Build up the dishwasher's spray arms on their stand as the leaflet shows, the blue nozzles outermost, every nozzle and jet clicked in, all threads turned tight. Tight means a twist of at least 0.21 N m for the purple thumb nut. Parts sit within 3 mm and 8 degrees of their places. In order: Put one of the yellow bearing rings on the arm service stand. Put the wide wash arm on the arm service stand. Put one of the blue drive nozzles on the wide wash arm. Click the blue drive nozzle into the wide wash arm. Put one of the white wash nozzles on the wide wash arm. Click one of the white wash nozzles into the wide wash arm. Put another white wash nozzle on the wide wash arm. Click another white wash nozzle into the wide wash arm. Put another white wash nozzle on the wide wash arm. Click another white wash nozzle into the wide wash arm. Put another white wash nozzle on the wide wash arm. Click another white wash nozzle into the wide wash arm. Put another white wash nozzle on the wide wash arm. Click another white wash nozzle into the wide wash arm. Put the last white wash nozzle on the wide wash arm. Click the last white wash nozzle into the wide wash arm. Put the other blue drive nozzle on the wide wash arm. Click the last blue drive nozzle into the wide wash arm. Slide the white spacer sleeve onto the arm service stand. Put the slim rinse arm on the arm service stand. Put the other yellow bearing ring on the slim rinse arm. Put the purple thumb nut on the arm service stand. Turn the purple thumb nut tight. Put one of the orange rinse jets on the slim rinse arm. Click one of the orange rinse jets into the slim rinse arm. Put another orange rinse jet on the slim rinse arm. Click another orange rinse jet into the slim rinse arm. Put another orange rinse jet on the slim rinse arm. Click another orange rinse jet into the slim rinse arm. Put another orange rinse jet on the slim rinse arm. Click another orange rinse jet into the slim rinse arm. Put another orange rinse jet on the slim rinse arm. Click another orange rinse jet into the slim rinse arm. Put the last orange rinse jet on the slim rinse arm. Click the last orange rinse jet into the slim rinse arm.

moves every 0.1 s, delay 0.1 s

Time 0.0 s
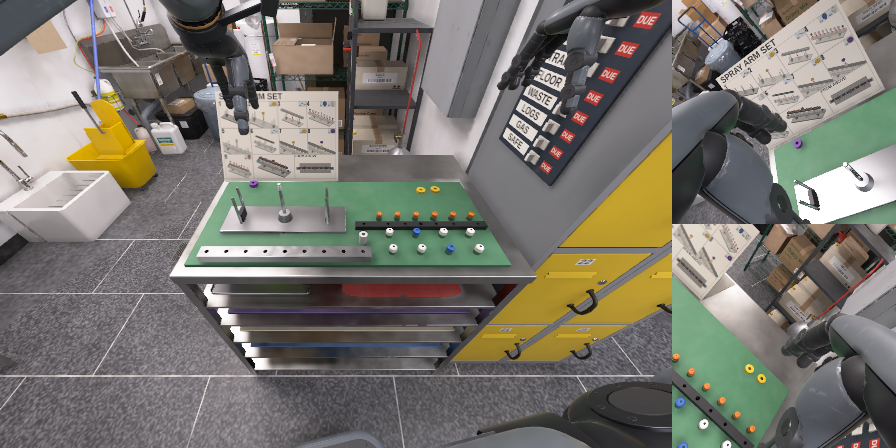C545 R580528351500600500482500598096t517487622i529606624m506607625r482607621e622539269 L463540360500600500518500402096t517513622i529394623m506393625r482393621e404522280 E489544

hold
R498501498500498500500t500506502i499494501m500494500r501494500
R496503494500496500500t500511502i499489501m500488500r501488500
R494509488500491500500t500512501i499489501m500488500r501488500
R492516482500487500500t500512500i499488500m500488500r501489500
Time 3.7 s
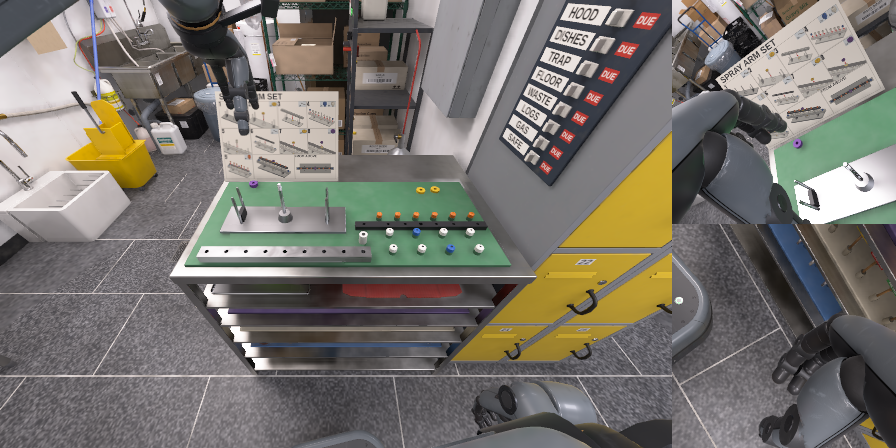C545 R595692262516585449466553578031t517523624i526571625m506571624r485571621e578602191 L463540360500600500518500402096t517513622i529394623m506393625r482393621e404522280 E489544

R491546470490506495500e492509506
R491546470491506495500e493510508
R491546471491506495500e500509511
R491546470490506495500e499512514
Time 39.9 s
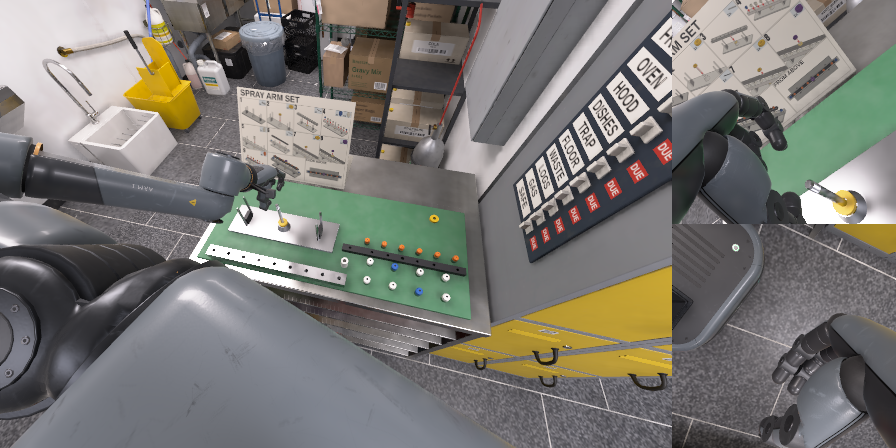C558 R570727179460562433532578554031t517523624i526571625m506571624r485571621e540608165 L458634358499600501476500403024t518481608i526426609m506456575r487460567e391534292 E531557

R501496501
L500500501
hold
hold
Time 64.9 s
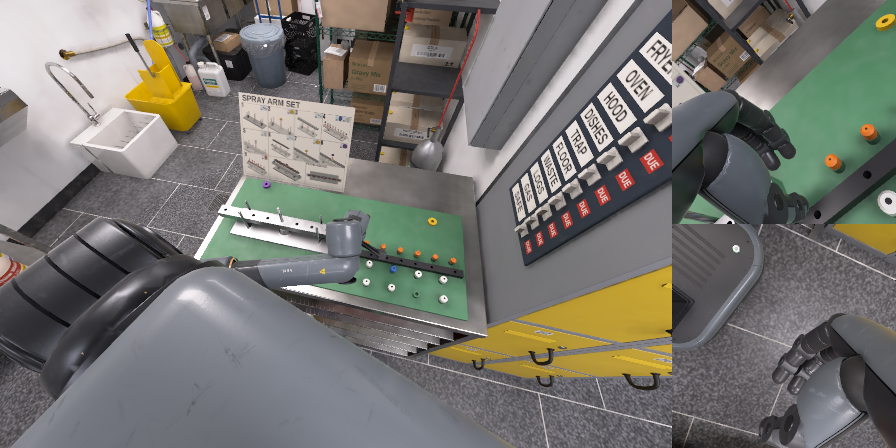C558 R570728179460562433532578554031t517523624i526571625m506571624r485571621e541609165 L523658334500600505463505407038t516481623i526426625m506426625r487460566e427611287 E531557

L543506471499512500500
L542506471498512500500
L542507472498512500500e530506506
L543507472499512500500e531505507
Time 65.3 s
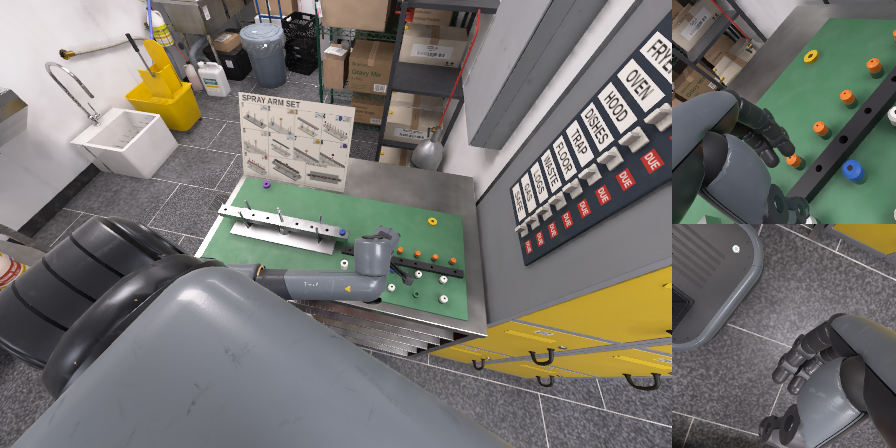C558 R570728179460562433532578554031t517523624i526571625m506571624r485571621e541609166 L542661322500600503447503415039t516481623i526426625m506425625r487460567e440615289 E531557

L543506472499512500500e532505504
L543506472498512500500e533504502
L543506472498512500500e534502501
L542506472499511500500e534501500
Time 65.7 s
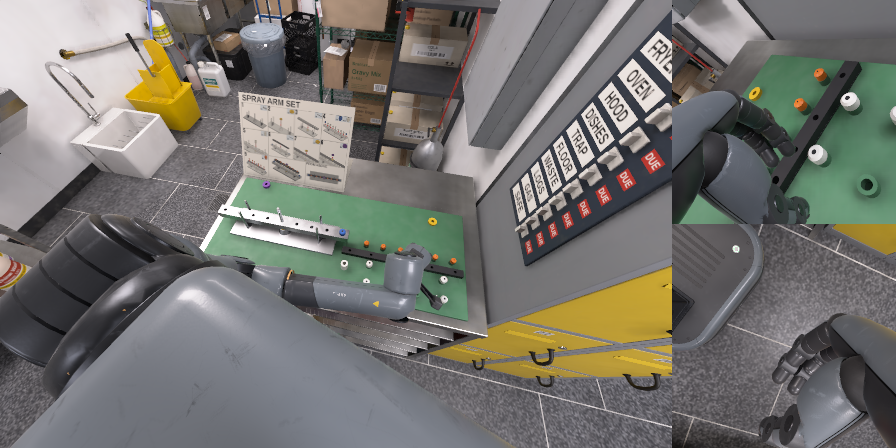C558 R570728179460562433532578554031t517523624i526571625m506571624r485571621e541609165 L561663309500600502433501426039t516481623i526426625m506425625r487460567e455617290 E531557

L540506473499511499500e533499500
L536506476499510499500
L527504483499508500500
L518502488499505500500
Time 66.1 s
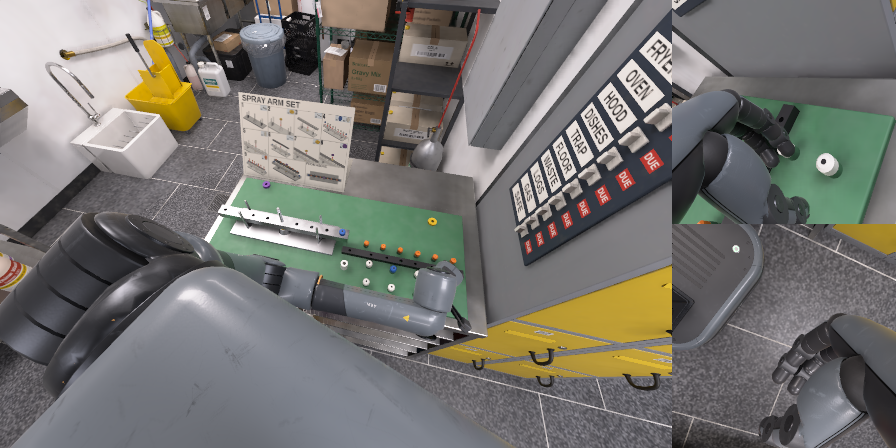C558 R570728179460562433532578554031t517523624i526571625m506571624r485571621e541609165 L577666298500600501422500438039t516481623i526426625m506425625r487460567e468616290 E531557

L508501494
L502500499500501499500
hold
hold
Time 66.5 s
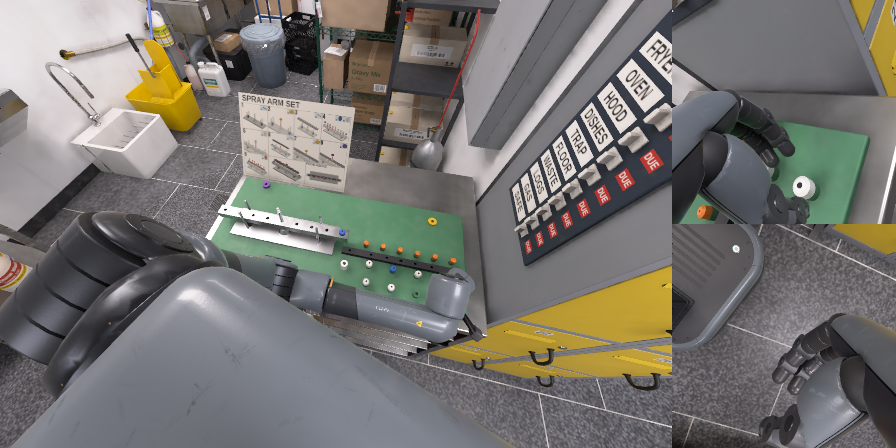C558 R570728179460562433532578554031t517523624i526571625m506571624r485571621e541609166 L581666296500600500420500440039t516481623i526426625m506425625r487460567e470616289 E531557

L499507501t501497500i500503500m500503500
L499515500t501492500i499508500m500508500
L499518500t500488500i499512500m500512500
L500516500t500489500i499511500m500512500
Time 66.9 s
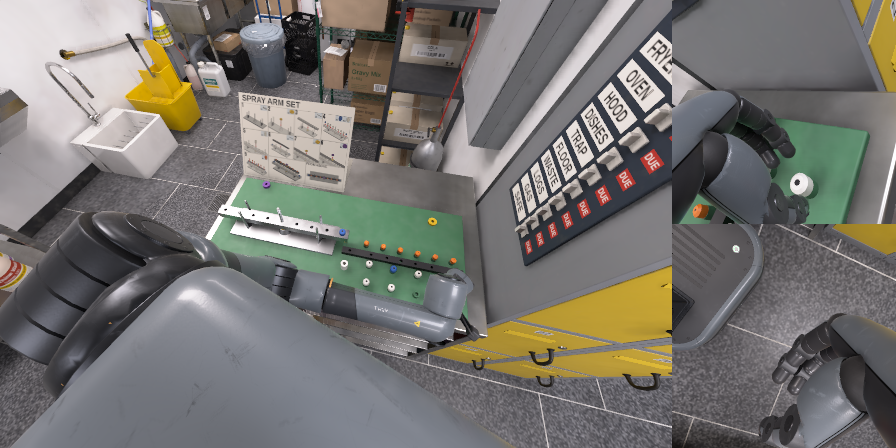C558 R570728179460562433532578554031t517523624i526571625m506571624r485571621e541609165 L581670296500600500420500440029t517476623i526431625m506430625r487460567e470616289 E531557

L500510500t500495500i499506500m500505500
Lt500501500i500503500m500504500
Lt501491497i500505498m500504498r500500499
Lt502479493i499511496m500509495r500500497
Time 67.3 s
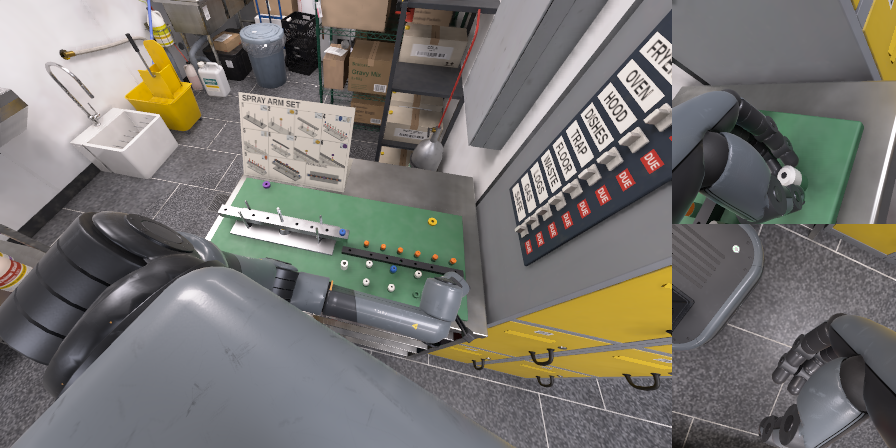C558 R570728179460562433532578554031t517523624i526571625m506571624r485571621e541609166 L581674296500600500420500440015t517470623i525438625m506439625r487460567e471616288 E531557

Lt503474490i499513495m500511494
Lt503476491r500500497
Lt503482494i499510497m500507497r500500497
Lt502485495i499509497m500506498r500500497
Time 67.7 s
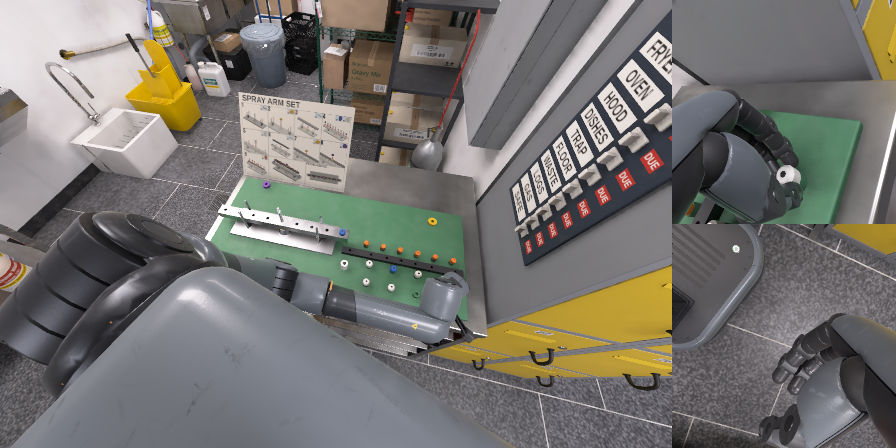C558 R570728179460562433532578554031t517523624i526571625m506571624r485571621e541609166 L581674296500600500420500440011t516467623i525439624m506441623r487460563e471616288 E531557

Lt502486495r500500497
L500499500t502487496i499508497m500506498r500500497
L500493500t502488496m500505498
L498488501t502488497i499507498r500499498
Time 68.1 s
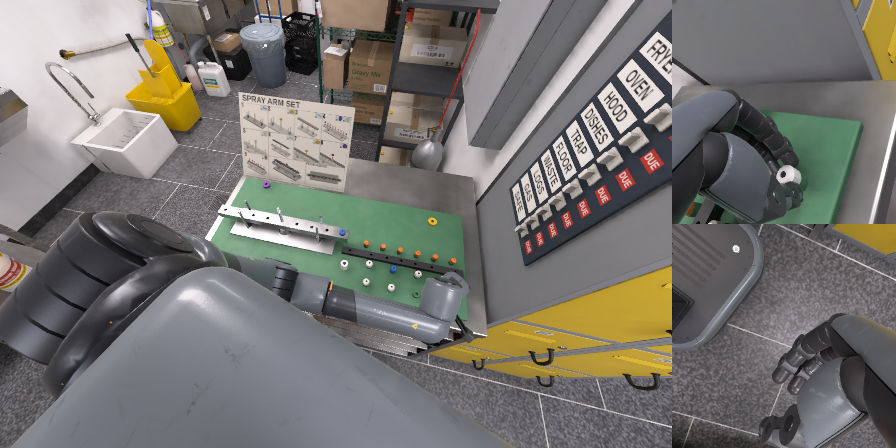C558 R570728179460562433532578554031t517523624i526571625m506571624r485571621e541609166 L580674296500600500420500440011t517468623i525439624m506441624r487460559e470616288 E531557

L491488504500499500500
L481491507500497500500r500499499e483501505
L469491511500495500500e471501506
L459490515500495500500r500499499
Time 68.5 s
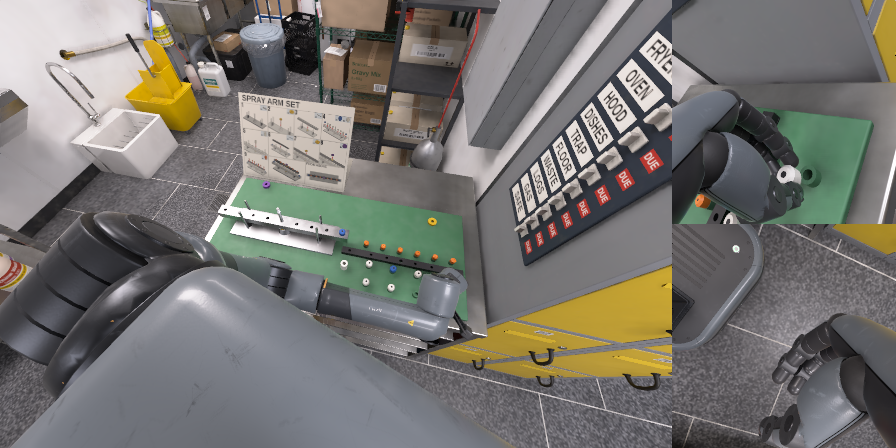C558 R570728179460562433532578554031t517523624i526571625m506571624r485571621e541609166 L575669299500600500422500438012t517468623i525439625m506441624r487459558e462616290 E531557

L454490517500494501500
L452490517500494501500t501486496i499509497m500506498r500499499
L452490517500494500500t501486495
L452490517500493500500e456491500
